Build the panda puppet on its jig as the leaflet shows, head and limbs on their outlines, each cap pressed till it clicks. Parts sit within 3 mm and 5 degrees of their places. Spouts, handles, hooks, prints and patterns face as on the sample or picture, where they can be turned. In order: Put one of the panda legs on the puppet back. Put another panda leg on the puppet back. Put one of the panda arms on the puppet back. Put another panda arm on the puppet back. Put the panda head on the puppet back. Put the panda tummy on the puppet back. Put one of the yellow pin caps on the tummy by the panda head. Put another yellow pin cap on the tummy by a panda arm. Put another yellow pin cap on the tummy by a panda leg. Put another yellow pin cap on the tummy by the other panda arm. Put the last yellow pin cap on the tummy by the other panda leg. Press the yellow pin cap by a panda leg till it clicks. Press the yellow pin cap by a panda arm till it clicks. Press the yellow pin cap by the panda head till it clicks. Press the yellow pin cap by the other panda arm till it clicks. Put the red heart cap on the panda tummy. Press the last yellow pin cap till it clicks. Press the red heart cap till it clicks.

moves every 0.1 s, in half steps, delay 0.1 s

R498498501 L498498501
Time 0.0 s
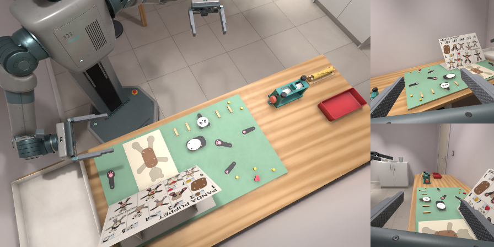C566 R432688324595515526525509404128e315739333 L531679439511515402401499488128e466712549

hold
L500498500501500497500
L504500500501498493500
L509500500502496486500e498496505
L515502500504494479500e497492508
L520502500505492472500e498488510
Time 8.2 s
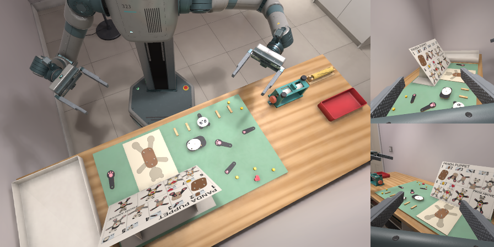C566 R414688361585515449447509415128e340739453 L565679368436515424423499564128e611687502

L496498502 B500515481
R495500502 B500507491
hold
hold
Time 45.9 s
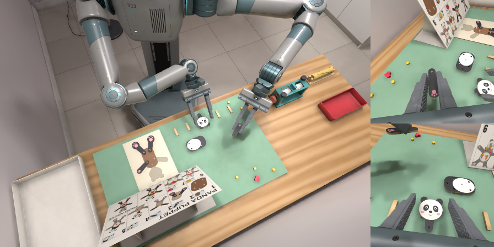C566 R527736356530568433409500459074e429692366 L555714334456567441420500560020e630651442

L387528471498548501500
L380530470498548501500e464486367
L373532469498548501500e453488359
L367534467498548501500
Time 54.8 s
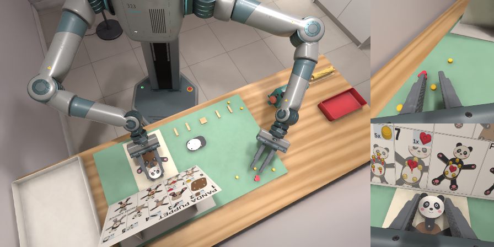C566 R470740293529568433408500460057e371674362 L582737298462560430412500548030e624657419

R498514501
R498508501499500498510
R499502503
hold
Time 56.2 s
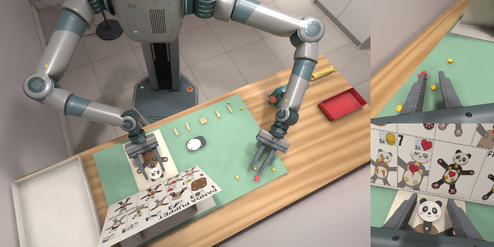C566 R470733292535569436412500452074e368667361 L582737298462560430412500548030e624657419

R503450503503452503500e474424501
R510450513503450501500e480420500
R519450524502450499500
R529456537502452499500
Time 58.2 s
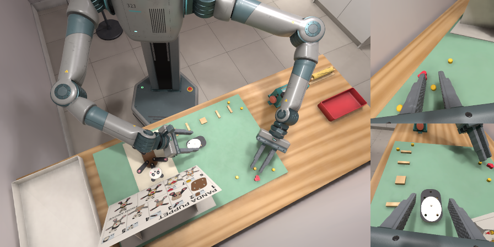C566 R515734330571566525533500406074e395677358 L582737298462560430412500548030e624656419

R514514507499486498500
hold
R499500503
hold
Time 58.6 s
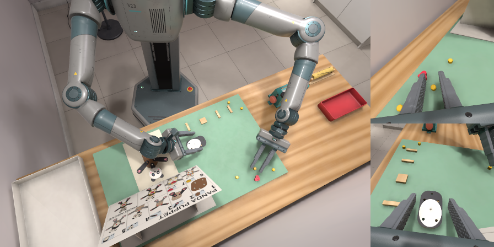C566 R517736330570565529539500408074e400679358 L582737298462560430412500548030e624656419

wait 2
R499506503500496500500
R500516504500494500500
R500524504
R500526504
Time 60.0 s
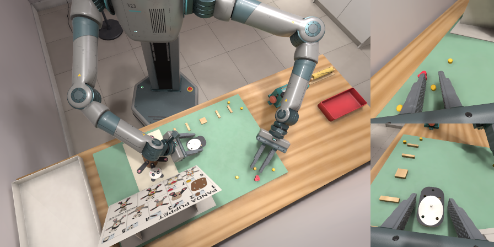C566 R518741331569565531541500409056e403682359 L582737298462560430412500548030e624656419

R498498501498500501490
R498498501498500501490
R498498501500500500490
hold
hold
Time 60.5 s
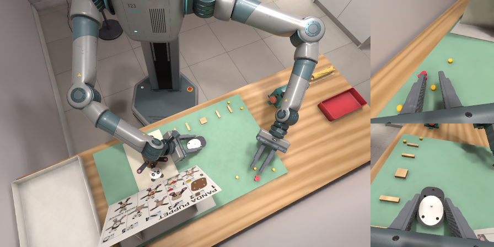C566 R518741330569566531541500409056e403682359 L582737298462560430412500548030e624656419

hold
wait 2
R499478503
R496458502
R488446499498508501500
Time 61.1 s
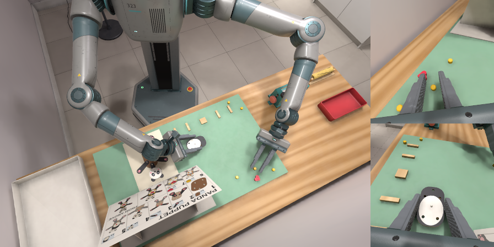C566 R518739331569565531541500409056e402681359 L582737298462560430412500548030e624656419

R475450493500518500500
R460460489500532500500
R447468484500542500500e405458498
R440472483500548500500
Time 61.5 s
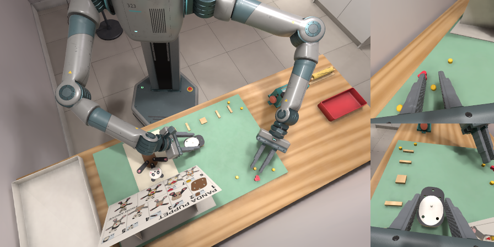C566 R513732328572566520526500404056e390674358 L582737298462560430412500548030e624656419

R438474483500548500500
R438478483502548499500
R440482483502548499500
R443488484500546500500
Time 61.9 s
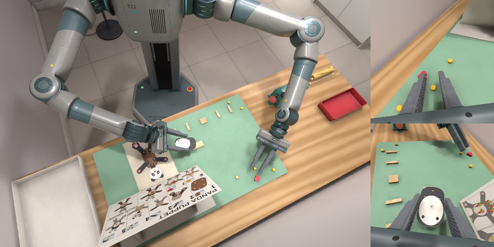C566 R502728325575566498498500400056e375663358 L582737298462560430412500548030e624657419

R446490487500542500500
R449492489500538500500e468452507 Le498502495
R451496489502538499500e456504515
R451500489502538499500
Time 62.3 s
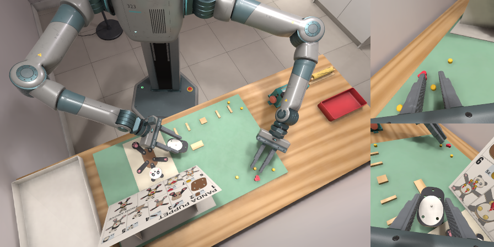C566 R494727323572566481474500403056e369652360 L582737298462560430412500548030e624657419

R447502484500542500500
R442502482500546500500
R438504479497550499500
R437508480499552498500e465578529
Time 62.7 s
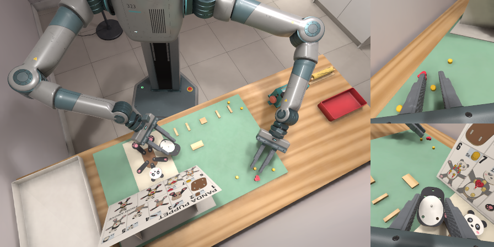C566 R484728320565566463451500413056e360665364 L582737298462560430412500548030e624657419

R437512480497552499500
R437516480499550498500
R435520481500550500500
R435524481500550500500
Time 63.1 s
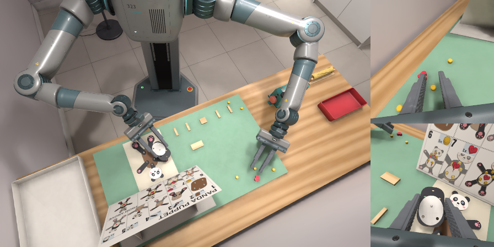C566 R474731316552566446427501431056e356677369 L582737298462560430412500548030e624657419

R438524483498548501500e506550515
R445524485498544501500e509544511
R456522489498536501500e510532507
R466518493500526500500
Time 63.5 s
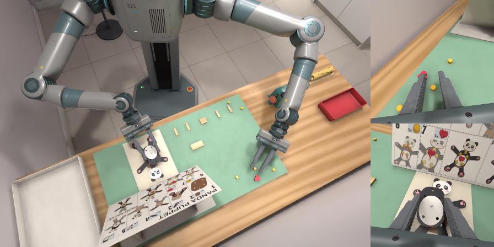C566 R464735313536566434412500453056e356685371 L582737298462560430412500548030e624657419

R479510496500516500500
hold
hold
hold
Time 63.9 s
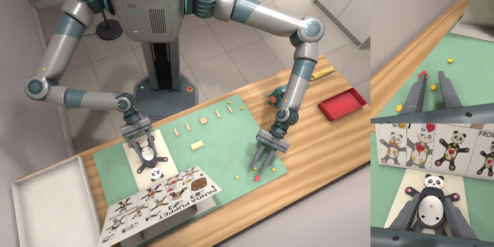C566 R462737312531566431409500459056e357686372 L582737298462560430412500548030e624657419

R498502501
R497506499500502500500 L499498503
R496512500 L500506504
R496514500 L503516507
R498514501 L503522507
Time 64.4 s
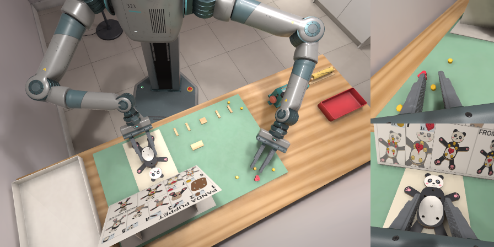C566 R461738312530566431408500460056e357688372 L582738298462560430412500548030e624658419

R498514501 L500524504
R499510503 L497518503
R499506503 L496510502
hold
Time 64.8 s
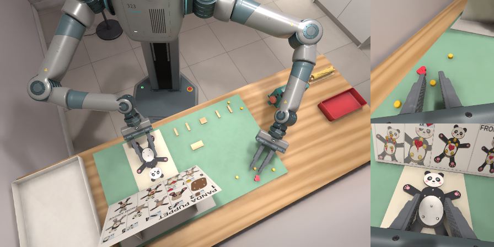C566 R461741312530566431408500460056e357689373 L583742298462560430412500548030e623660419

hold
hold
R499498503500500500511 L499498503500500500470
hold
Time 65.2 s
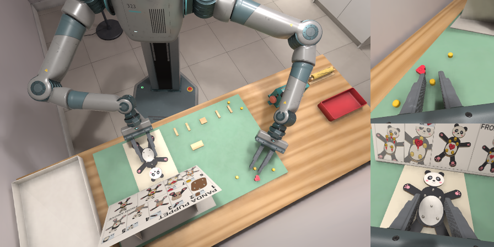C566 R462741312530566431408500460060e358689373 L583742298462560430412500548013e623660419

hold
hold
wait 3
R498478501 L498476501
R495458504 L495458502
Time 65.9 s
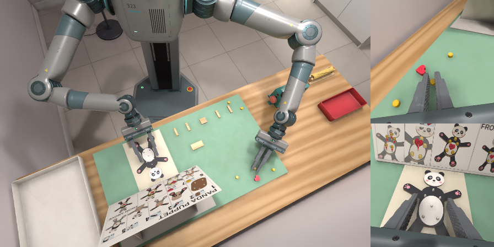C566 R462741312530566431408500460067e358689373 L583742298462560430412500548013e623660419

R483436516e482464495 L474444505500506500500
R469430533497500499500e466460502 L447446513500512500500
R450430550 L413452516500518500500
R441436561 L387458521498524501500e494480481
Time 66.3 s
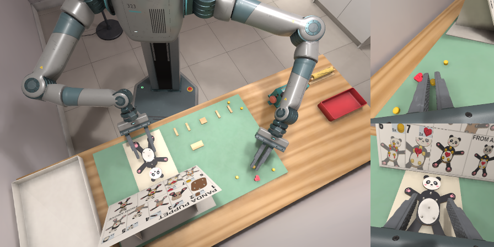C566 R458730316531565431408500460067e352683373 L576734300458560432415500552013e624655419

R444448555 L371464524498528501500
R455462546500502500500 L364468525498530501500
R473480527 L364474525500530500500
L364478523500530500500
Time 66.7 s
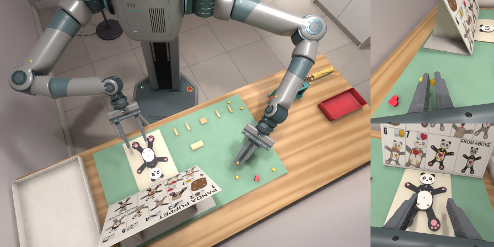C566 R450723324530565430408500460067e345679377 L554729303447560439425500566013e622653414

R495496504 L363480521500530500500e473490440
L363484521500530500500
L362488519500530500500
L361492517500530500500
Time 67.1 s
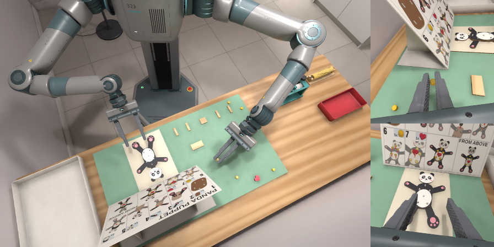C566 R449722325530565430408500461067e344679377 L532726306438560450437500578013e617651405

L360496515500530500500
L361502513500530500500
L364504509500530500500
L365508507501530502500e433526416
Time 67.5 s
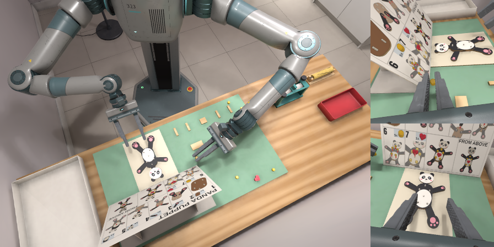C566 R449722325530565430408500461067e344679377 L508727308430560462452500588013e609653391

L366512502500530500500
L367516500498528501500
L367520495498528501500
L371522491500526500500
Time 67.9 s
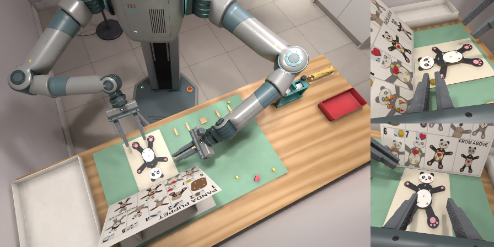C566 R449722325530565430408500461067e344679377 L486730308424560474468500595013e596658378

L379524488500524500500
L391526487500522500500
L414522488500516500500
L438516488498512501500
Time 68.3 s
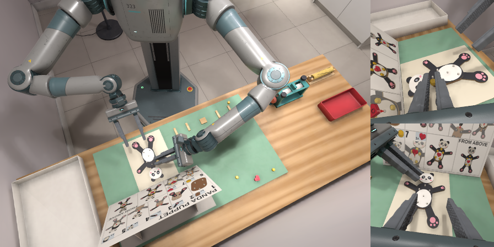C566 R449722325530565430408500461067e344679377 L467734305421560486481499598013e581666367

L464508494
hold
hold
L501498502
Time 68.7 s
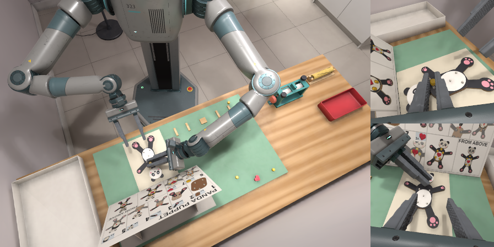C566 R449722325530565430408500461067e344679377 L462736304421560487484500599013e577668365

hold
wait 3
L503500503
hold
hold
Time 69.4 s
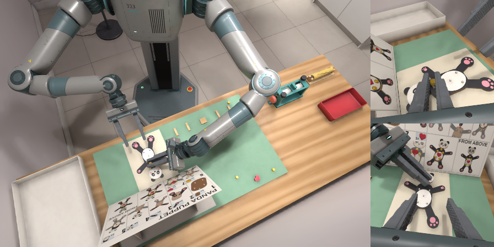C566 R449722325530565430408500461067e344679377 L463736304421560487484500599013e578668365

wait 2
L501502502
L503508501
L503514501
L501514502
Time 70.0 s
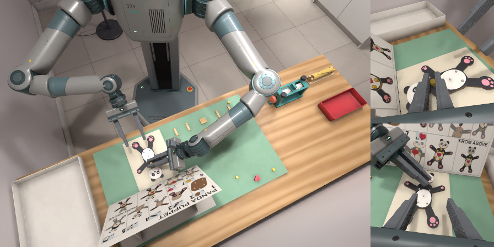C566 R449722325530565430408500461067e344679377 L463737304421560487484500599013e578669366

L501512502
L501506502499500498510
L501502502499500498506
hold
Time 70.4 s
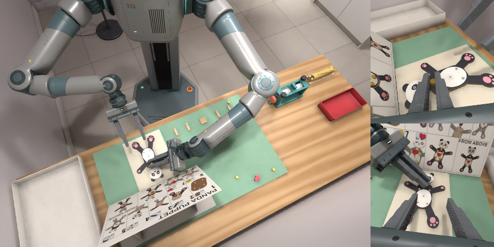C566 R449722325530565430408500461067e344679377 L463739304421560487484500599022e577670366

hold
L499498503
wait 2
L499478503
L503458503
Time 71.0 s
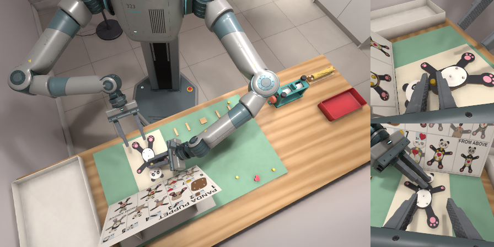C566 R449722325530565430408500461067e344679377 L463739304421560487484500599019e577670366

L524448505501494502500e526462508
L551452511501488502511
L586462517501480502500
L613466518499474503500
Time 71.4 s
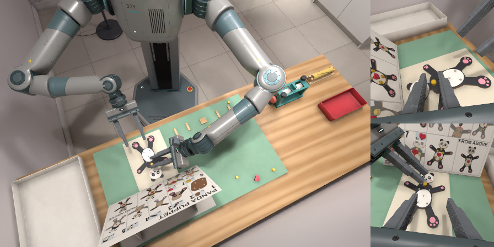C566 R449722325530565430408500461067e344679377 L470731305422560483478500598030e585662369

L631472519499470503500
L635476519499470503500
L637480518499470503500
L638484516499470503500e579470585
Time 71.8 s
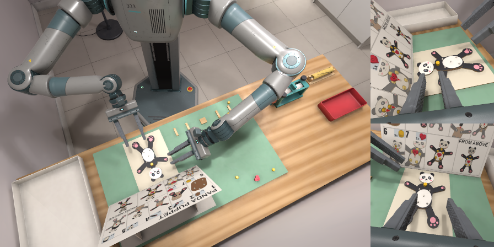C566 R449722325530565430408500461067e344679377 L493727308425558468461500592030e601655383

L638488511501468502500e574472588
L639492504500468500500e562474582
L639498498500466500500
L640504491500466500500
